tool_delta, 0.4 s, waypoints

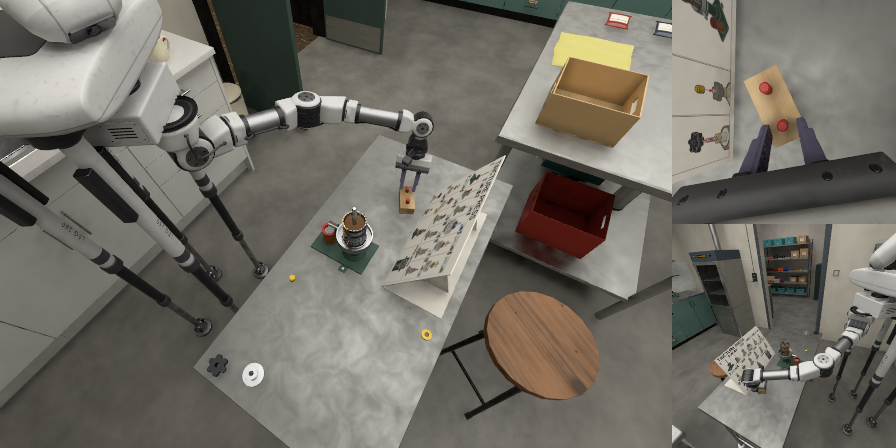R 213 877 719, -10 94 -33, -95 0 30, 33. Base. Camera 928, -4 84 54, 100 5 0

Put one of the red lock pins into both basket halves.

R500500500500499501474 B500500500
